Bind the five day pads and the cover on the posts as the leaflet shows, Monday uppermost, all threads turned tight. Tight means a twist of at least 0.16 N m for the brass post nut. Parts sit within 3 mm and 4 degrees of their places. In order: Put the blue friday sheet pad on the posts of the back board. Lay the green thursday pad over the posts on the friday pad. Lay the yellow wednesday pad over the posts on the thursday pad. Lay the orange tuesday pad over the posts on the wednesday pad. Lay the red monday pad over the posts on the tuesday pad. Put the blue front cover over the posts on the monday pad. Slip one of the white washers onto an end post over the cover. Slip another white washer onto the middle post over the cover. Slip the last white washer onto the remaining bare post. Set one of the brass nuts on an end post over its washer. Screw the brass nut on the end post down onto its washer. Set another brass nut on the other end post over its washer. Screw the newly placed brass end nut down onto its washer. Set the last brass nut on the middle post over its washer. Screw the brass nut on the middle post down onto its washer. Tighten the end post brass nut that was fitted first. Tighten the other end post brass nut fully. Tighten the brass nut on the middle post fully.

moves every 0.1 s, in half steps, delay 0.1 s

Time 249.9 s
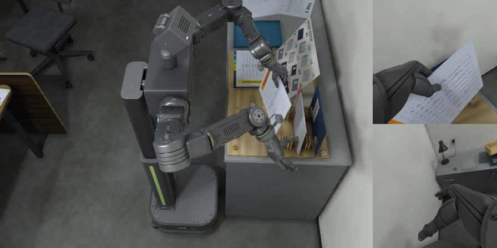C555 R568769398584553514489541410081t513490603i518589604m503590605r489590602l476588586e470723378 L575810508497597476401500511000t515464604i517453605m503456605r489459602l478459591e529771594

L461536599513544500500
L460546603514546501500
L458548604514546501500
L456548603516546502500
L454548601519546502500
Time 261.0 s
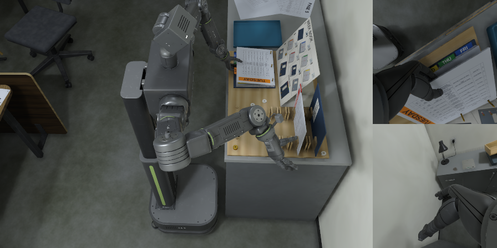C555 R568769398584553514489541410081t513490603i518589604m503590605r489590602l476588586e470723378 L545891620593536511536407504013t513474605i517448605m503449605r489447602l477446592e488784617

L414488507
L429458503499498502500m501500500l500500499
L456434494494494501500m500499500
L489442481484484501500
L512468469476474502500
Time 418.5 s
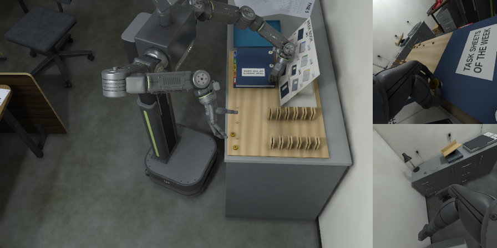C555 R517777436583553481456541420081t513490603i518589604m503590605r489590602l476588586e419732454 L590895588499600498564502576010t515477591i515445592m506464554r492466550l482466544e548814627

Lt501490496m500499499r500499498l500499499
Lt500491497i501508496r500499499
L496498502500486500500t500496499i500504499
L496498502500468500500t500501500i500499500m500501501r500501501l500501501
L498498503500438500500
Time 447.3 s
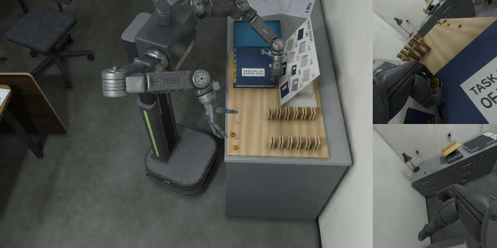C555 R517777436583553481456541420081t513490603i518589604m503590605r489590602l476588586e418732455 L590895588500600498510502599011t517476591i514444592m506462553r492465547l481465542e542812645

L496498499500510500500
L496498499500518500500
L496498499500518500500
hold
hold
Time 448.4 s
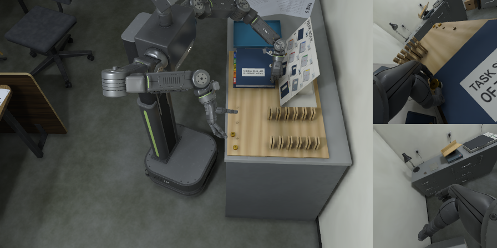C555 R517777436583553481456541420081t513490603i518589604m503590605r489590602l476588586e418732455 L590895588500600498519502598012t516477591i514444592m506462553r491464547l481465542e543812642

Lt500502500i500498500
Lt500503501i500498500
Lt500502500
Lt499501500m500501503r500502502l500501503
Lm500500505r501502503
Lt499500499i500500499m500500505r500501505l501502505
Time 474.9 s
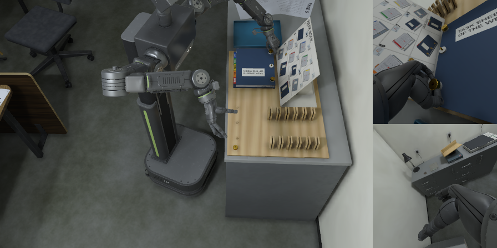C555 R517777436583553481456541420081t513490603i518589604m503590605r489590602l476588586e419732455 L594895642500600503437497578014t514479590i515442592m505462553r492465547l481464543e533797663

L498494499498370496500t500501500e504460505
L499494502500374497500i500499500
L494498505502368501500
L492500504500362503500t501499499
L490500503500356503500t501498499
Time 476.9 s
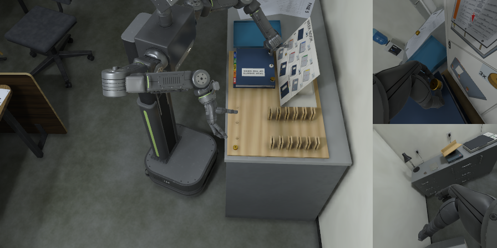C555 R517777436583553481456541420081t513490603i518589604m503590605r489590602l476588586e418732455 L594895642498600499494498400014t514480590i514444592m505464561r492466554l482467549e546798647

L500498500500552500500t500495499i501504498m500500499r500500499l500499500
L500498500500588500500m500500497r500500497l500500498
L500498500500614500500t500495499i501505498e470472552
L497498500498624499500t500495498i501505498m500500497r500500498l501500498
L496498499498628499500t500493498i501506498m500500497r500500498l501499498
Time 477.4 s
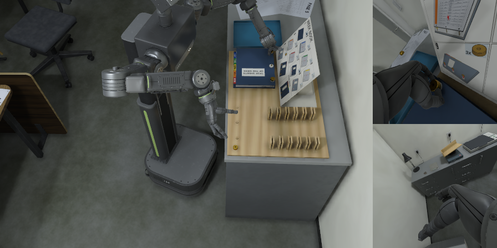C555 R517777436583553481456541420081t513490603i518589604m503590605r489590602l476588586e418732455 L594895642497600500447499415011t515478591i515445591m505463559r492466552l482467548e543796653

L497500500498630499500t500492497i501506497r500500498
L497498500500632500500t500492497i501508497m500500497r500500498l500500498
L497498500500632500500t500491496i501508496r500500498l500500498
L499498502500632500500t500490496i502509496m500500498r500500498
L499498502498630499500m500499498r500499498l500499498
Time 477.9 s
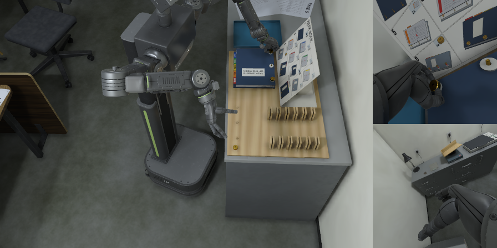C555 R517777436583553481456541420081t513490603i518589604m503590605r489590602l476588586e419732455 L594895642498600502400498492011t515478591i515445591m505463555r492466550l482467545e534791664

L500498500500630500500
L499500502500630500500
L499500502500630500500
L499500502500630500500r499499499l500499499
L500500500500630500500
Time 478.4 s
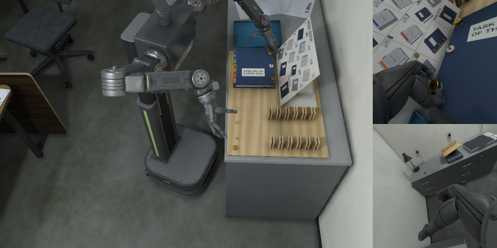C555 R517777436583553481456541420081t513490603i518589604m503590605r489590602l476588586e419732455 L594895642500600503434498575011t516478591i515446591m505462553r492465548l482466543e532794665

L498500499500624500500
L498498499500588500500
L498498499500550500500
hold
hold
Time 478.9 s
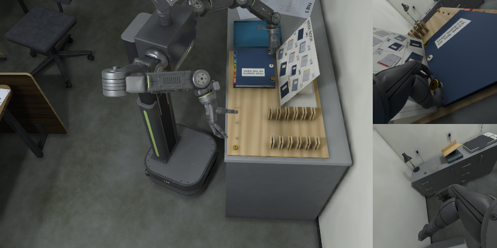C555 R517777436583553481456541420081t513490603i518589604m503590605r489590602l476588586e419732455 L594895642502600502495498600011t516478591i515446591m505462553r491465547l482465543e540803654

hold
hold
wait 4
L501498498500482500500t499495498i500505498
L501498498500462500500t500501500i500501500
L500498500500424500500i500499500
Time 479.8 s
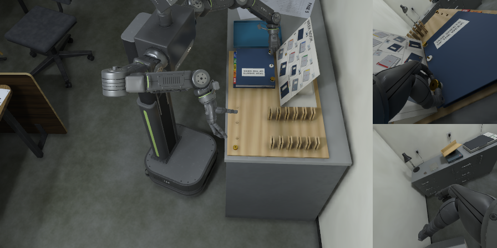C555 R517777436583553481456541420081t513490603i518589604m503590605r489590602l476588586e419732455 L594895642502600502494498600011t516478591i515445592m505462553r491465547l482465543e540803653

L500498500500392500500t500502500i500498500
L497498500498368499500t500502500i500497500
L496498499498358499500
L496496499498358499500
L497494500498360499500t500500499
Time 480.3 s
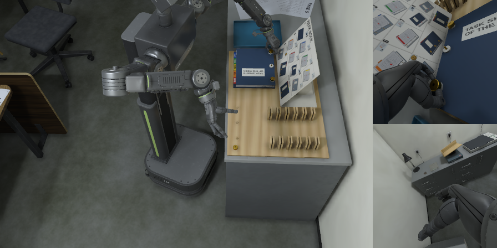C555 R517777436583553481456541420081t513490603i518589604m503590605r489590602l476588586e419732455 L595895642500600503429498570016t516481591i515443592m505462553r491465547l482465543e532795664

L496496502500360497500e509486495
L494498505501358498500
L491500505503356502500
L492500504502356504500
L493500499500356503500
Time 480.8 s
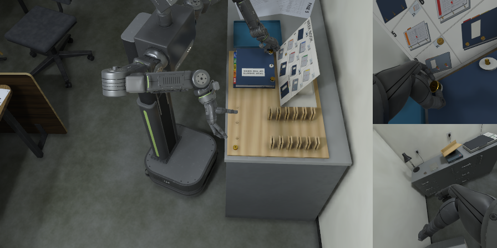C555 R517777436583553481456541420081t513490603i518589604m503590605r489590602l476588586e419732455 L595894642499600501403499476017t516481590i515442592m505462553r491465547l482465543e534792664

L494500498502356501500e553530432
L492500497502354501500
L495498496502360501500t499499501m500501503r500500502l500501503e551528421
L496498495502396501500t499499500i499499500m500501506r500501503
L496498495502442501500t499499500m500501506r500503504l500502505
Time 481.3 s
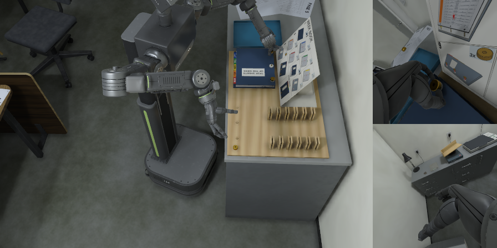C555 R517777436583553481456541420081t513490603i518589604m503590605r489590602l476588586e419732455 L594895642498600498470498404016t516481591i515442592m505463554r491465548l482465543e543797652

Lm500500505r500501505
Lm500500504l500500502
Lr500499503l501500501
Lr500500502l501500501
hold
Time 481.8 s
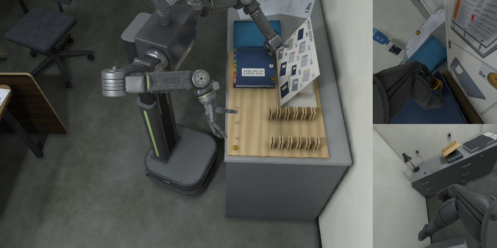C555 R517777436583553481456541420081t513490603i518589604m503590605r489590602l476588586e418732455 L593895642498600499495499400015t515480591i514441592m505464562r491466554l482467548e546799647

Lt500498500i500502500r500500501l500500502
L500498500500502500500t500495500i501505500
L500498503500504500500
L500498503500508500500i500500499
L500498500500516500500t500499499i500503498
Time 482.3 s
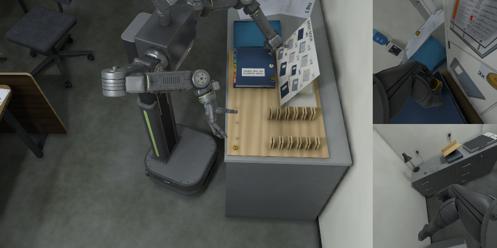C555 R517777436583553481456541420081t513490603i518589604m503590605r489590602l476588586e419732455 L594895642498600499494499400011t515477591i515443592m505464562r492466555l482467550e546799647

L502498501498548499500t500495497i501507496m500500498r500500498l500500498
L500500503498584499500t500494497i501508497m500500497l501500498
L499498502500612500500t500497499i501504499r500500497
L497498500500626500500t500496498m500500497l501500498e463470557
L496500502500630500500t500494498i501504499r500500498
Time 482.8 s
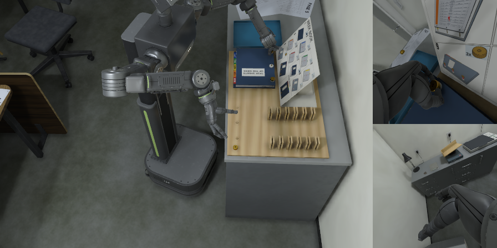C555 R517777436583553481456541420081t513490603i518589604m503590605r489590602l476588586e418732455 L595894642497600500449498414011t515478591i515445591m505463559r492466553l482467548e542796653

L496500502500630500500t500493497i501505498m500500497r500500498l500500498
L498500503500630500500t500492497i501506498r500500498l500500498
L498500503500630500500t500491496i501507497m500500497r500500498
L499500502498632499500t499490496i501508497r500500498l500500498
L500500503498632499500m500500498r500499498
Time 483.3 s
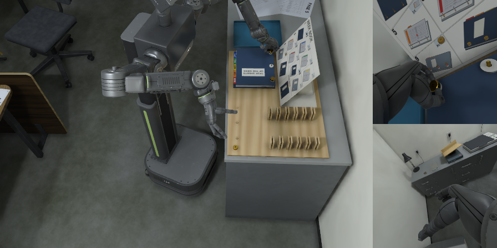C555 R517777436583553481456541420081t513490603i518589604m503590605r489590602l476588586e419732455 L594895642498600502401498490011t516478591i515445591m505463555r492466550l482467545e534792663

L500500503500632500500m500499498l500499498
L500500503502630501500r500499498
L500500503502630501500
L502500504500630500500
L502500501500630500500
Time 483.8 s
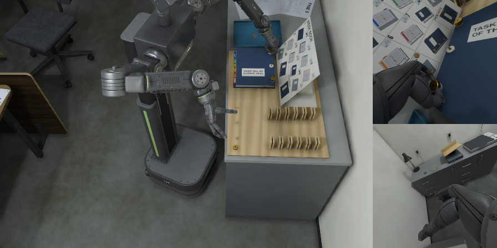C555 R517777436583553481456541420081t513490603i518589604m503590605r489590602l476588586e419732455 L594894641500600503433498574011t516478591i515446591m505462553r492465547l482466543e532794665

L502500501500624500500r500499499l500499500
L502500501499592502500
L502500501499552502500
hold
hold
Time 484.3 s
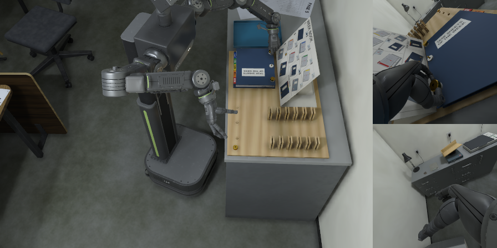C555 R517777436583553481456541420081t513490603i518589604m503590605r489590602l476588586e419732455 L594895642502600502495498600011t517478591i515445591m505462553r492464547l482465543e539804653

hold
hold
L499500502500500500500
hold
hold
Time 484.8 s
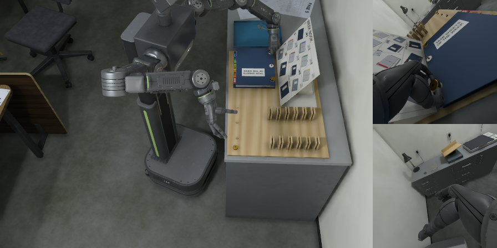C555 R517777436583553481456541420081t513490603i518589604m503590605r489590602l476588586e419732455 L594895642502600502496498600011t516477591i515445591m505462553r492464547l482465543e540804652

L500500500
L500500500500494500500t499493497i501505498
L503500500500478500500t500498500i500501500
L503500500500454500500t500501500i500499500
L503500500500418500500t500502500i500499500
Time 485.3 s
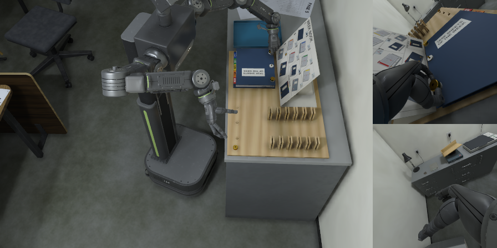C555 R517777436583553481456541420081t513490603i518589604m503590605r489590602l476588586e419732455 L594895642501600502490498599012t516478591i515445591m505462553r492464547l482465543e539804653

L502498501500386500500t499503500i499498500
L500498500500366500500
L497496500500358500500i500499500
L497496498500356497500
L497494500498356496500e506468502
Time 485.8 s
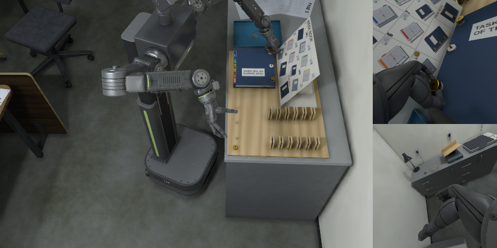C555 R517777436583553481456541420081t513490603i518589604m503590605r489590602l476588586e419732455 L595895642498600503419497559016t516481591i514443591m505462553r492464547l482465543e532795664

L496496502500356497500
L494500505502354501500
L490502503502356504500t501498499
L492500501502356504500
L493500499503356502500
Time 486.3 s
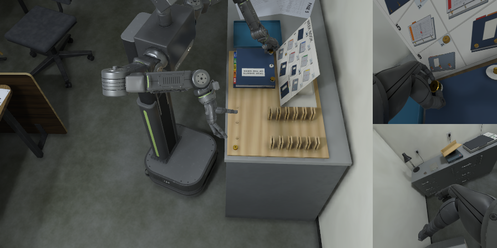C555 R517777436583553481456541420081t513490603i518589604m503590605r489590602l476588586e419732455 L595895642498600500408498461016t516481591i515443591m505462553r492464547l482465543e535792663

L494500498502356501500t500499499e551530431
L495500496502356501500e554528420
L495498496502368501500
L498498493502410501500
hold
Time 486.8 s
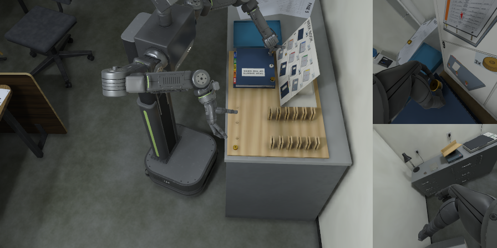C555 R517777436583553481456541420081t513490603i518589604m503590605r489590602l476588586e419732455 L594895642498600498483498401015t516480590i515443591m505462553r492464547l482465543e544797650

Li500499500m500501502r500500501l500500501
L497498500500496500500t499500501m500501504r500502502l500500502
Ll500500501
Lt498499500i499501500m500500508r500501506l501502505
Lt499495500i500505500m500500506r500500507l501502506
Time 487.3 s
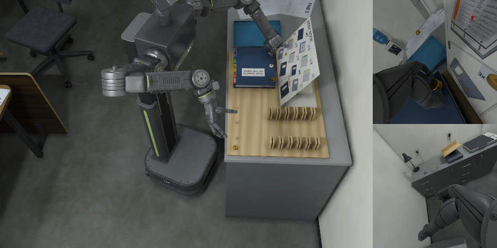C555 R517777436583553481456541420081t513490603i518589604m503590605r489590602l476588586e418732455 L594895642498600498495498400015t515480591i515442592m505464557r492466549l481465545e546799647

L499498502500504500500
L499498502500508500500t500496500i500500499
L497498500500514500500t500499499i500503499
L499498502500542500500t500495497i501507497m500500498r500500498l500500498
L499498502500578500500t501492496i502511496m500500497e483478535
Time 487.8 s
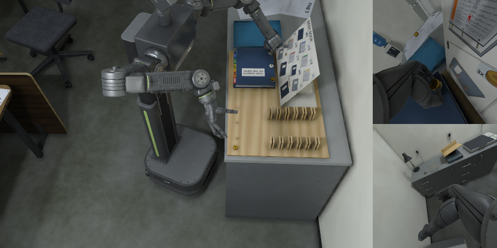C555 R517777436583553481456541420081t513490603i518589604m503590605r489590602l476588586e419732455 L594895642498600499490498401011t514477591i514443592m505464562r492466555l482467550e546798647

L499498502500608500500t501491496r500500497
L499498502500622500500t501489496i502510496m500500497l501500498
L499498502500628500500r500500498
L498500499500630500500m500500497r500500498l501500498
L500500500500630500500r500500498l500500498
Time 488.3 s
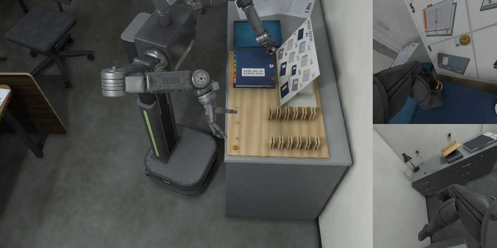C555 R517777436583553481456541420081t513490603i518589604m503590605r489590602l476588586e419732455 L594895642497600501423498436011t514478591i515445592m505463558r492466552l483467547e540794657

L500500500500630500500
L500500500500630500500m500500498r500500498l500500498
L501500498498630499500
L500500497498630499500
L498500499500630500500m500499498r499499499l500499499
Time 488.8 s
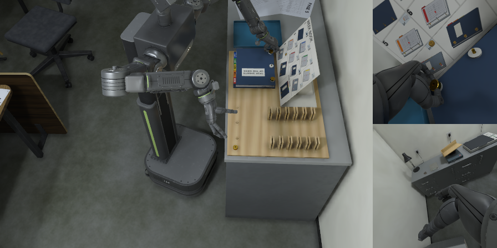C555 R517777436583553481456541420081t513490603i518589604m503590605r489590602l476588586e419732455 L594895642499600502403499523011t514478591i515446592m505463555r492466549l482467544e532791665

L498500499502630501500
L498500499502630501500
L498500499500630500500
L498500499500630500500t502489496r500499499l500499499
L498500499499600502500
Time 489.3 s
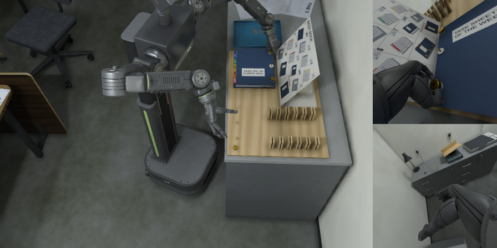C555 R517777436583553481456541420081t513490603i518589604m503590605r489590602l476588586e419732455 L595895642501600503461498592011t514478591i515445592m505462553r491465548l482466544e534798662

L498498499499560502500
hold
hold
hold
hold
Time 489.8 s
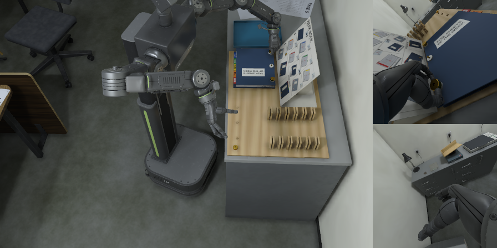C555 R517777436583553481456541420081t513490603i518589604m503590605r489590602l476588586e419732455 L595895642501600502496498600011t515478591i515445592m505462553r492465547l482465543e539805653

hold
hold
L497500500
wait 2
L496500502500484500500t501490496i501509496r500499500
L496500502500462500500t500495498i500504498
L496500502500424500500t501500500i501500500r500501500
L497500500498392499500t500502500i500499500r500501500
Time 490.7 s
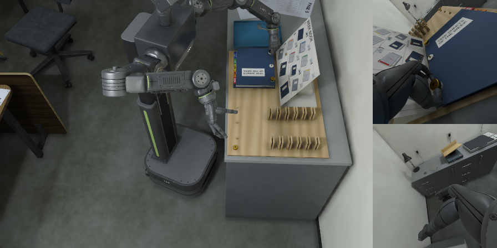C555 R517777436583553481456541420081t513490603i518589604m503590605r489590602l476588586e419732455 L595895642501600502488498599011t515477591i514445592m505462553r492464547l482465543e538804655

L496498502498368499500t500503500i500498500
L496496502498358499500t500503500i500498500
L497494500498354499500
L498494499500354497500t501500500i500499500e508462503
L496496502501354498500t500499500m500501503r500500502l500501503
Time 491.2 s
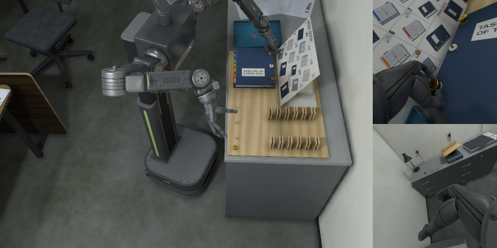C555 R517777436583553481456541420081t513490603i518589604m503590605r489590602l476588586e419732455 L594895642499600502416498554016t515481591i515442592m505462553r492465547l482465543e531793666

L492500507502354501500m500501504r500500503
L492500504502356504500
L492500501502356501500m500500502e545518451
L493500499502356501500r500501501
L494498498502354501500
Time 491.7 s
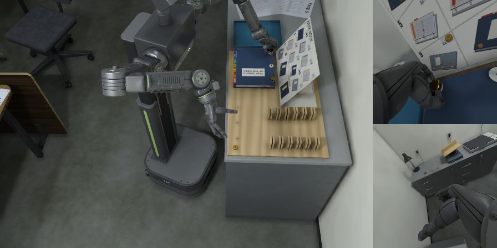C555 R517777436583553481456541420081t513490603i518589604m503590605r489590602l476588586e419732455 L594895643498600500411498455015t514480591i515442592m505463557r492465550l482466546e536793662

L495498496502354501500
L494498495502362501500t500499499e546530424
L495498496502400501500t500498499e538520438
hold
L500498497
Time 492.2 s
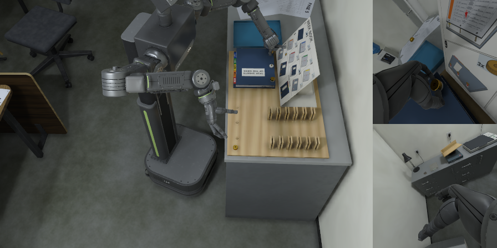C555 R517777436583553481456541420081t513490603i518589604m503590605r489590602l476588586e419732455 L594895642499600499487498401015t514480590i515442592m505463557r492466551l482466546e545798648

L498498499
hold
hold
L500498500500502500500t500501500i500505500m500500505r500500505l501501504
L500498500500504500500
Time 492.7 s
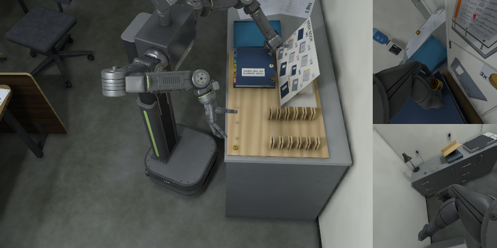C555 R517777436583553481456541420081t513490603i518589604m503590605r489590602l476588586e418732455 L594895642498600499496499400014t514479590i515442592m505463557r492466551l482466546e546798647

L500498500500510500500i500505500
L498498499500520500500t500498500i500502499r500500501
L498498499500552500500t501494499i501505497m500500498r500500498l500500499
L498498499500588500500t500492498i501507496m500500497l500500498
L500498500500614500500t500493498r500500497
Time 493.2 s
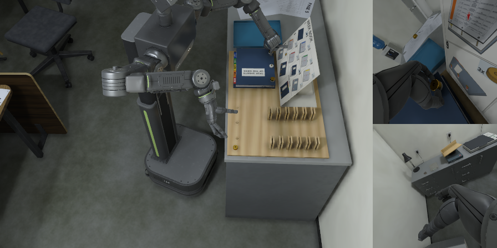C555 R517777436583553481456541420081t513490603i518589604m503590605r489590602l476588586e419732455 L594895642498600499484499401012t514479590i514445592m505463562r492466555l482467550e546797648

L498498499500624500500m500500497l501500498
L498498499500628500500t500493498i501507497r500500498l501500498
L497500500499630502500t501492497i502508497m500500497r500500498
L498500499499630502500t501491496i502509496r500500498l500500498
L498500499500630500500t501490496i502510496m500500497r500500498l500500498
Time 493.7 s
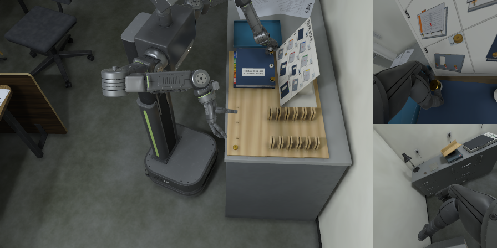C555 R517777436583553481456541420081t513490603i518589604m503590605r489590602l476588586e419732455 L594895642498600501415498448011t514478591i515445592m505463557r492466552l483467546e537793660

L498500499498632499500r500500498
L498498499498632499500m500500498r500500498l500499498
L498500499500630500500m500499498r500499498
L498500499502628501500
L497500500502628501500
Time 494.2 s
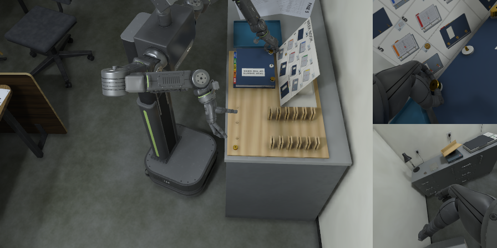C555 R517777436583553481456541420081t513490603i518589604m503590605r489590602l476588586e419732455 L595895642500600502408499538011t514478591i515446592m505463554r492466549l482466544e531792666

L498500499500630500500
L498500499500630500500r499499499l500499499
L497500498500622500500
L497500498500586500500
L498500499499546502500
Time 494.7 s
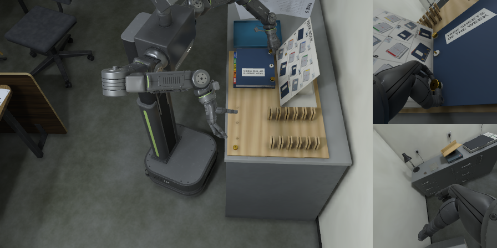C555 R517777436583553481456541420081t513490603i518589604m503590605r489590602l476588586e419732455 L595895642502600502475498597011t515478591i515445592m505462553r491465547l482465543e537800657

hold
L497500500500504500500
hold
hold
hold
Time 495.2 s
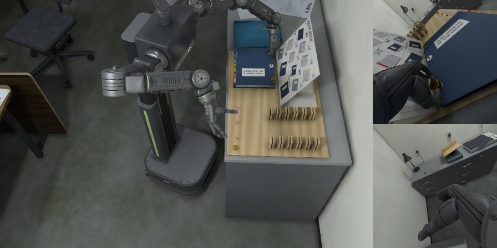C555 R517777436583553481456541420081t513490603i518589604m503590605r489590602l476588586e418732455 L594895642501600502496498600011t514477591i515445592m505462553r491465547l482465543e540804652

L497498500500500500500
hold
hold
hold
L497500500501482498500t501494497i501506497
L497500500501460498500t500499500i500501500
